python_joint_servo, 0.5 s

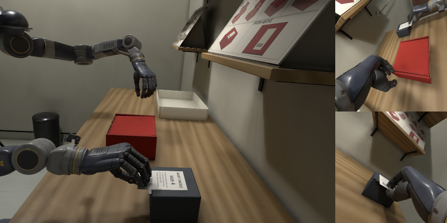R joints 79 25 -79 97 10 -18 15, 604 -290 881, 73 0 -68, 68 0 73, 6, tips 15 34 124, 21 55 126, 4 56 125, -13 52 122, -28 52 109. L joints 45 83 -73 73 99 -70 -27, 583 174 972, -2 -9 -100, -61 79 -5, 21, tips 15 -29 125, 21 -64 126, 4 -65 125, -12 -66 121, -27 -68 109. Torso joints 517. Base. Camera 599 -745 1193, 11 95 -30, 99 -9 9
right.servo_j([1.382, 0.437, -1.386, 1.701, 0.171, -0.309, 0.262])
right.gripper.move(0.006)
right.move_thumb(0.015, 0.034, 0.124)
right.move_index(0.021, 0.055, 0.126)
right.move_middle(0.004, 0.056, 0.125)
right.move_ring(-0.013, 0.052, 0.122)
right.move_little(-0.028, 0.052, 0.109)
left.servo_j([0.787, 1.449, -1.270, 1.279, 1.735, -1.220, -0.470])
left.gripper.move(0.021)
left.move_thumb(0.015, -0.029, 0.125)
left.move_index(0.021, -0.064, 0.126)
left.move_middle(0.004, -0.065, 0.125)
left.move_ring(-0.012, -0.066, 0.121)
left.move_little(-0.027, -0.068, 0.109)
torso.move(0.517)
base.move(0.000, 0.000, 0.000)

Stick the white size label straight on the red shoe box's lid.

right.servo_j([1.384, 0.436, -1.389, 1.695, 0.174, -0.302, 0.263])
right.gripper.move(0.000)
right.move_thumb(0.016, 0.045, 0.121)
right.move_index(0.021, 0.048, 0.123)
right.move_middle(0.004, 0.050, 0.123)
right.move_ring(-0.012, 0.048, 0.121)
right.move_little(-0.027, 0.051, 0.109)
left.servo_j([0.785, 1.449, -1.270, 1.276, 1.736, -1.220, -0.470])
left.gripper.move(0.020)
left.move_thumb(0.014, -0.029, 0.125)
left.move_little(-0.028, -0.067, 0.109)
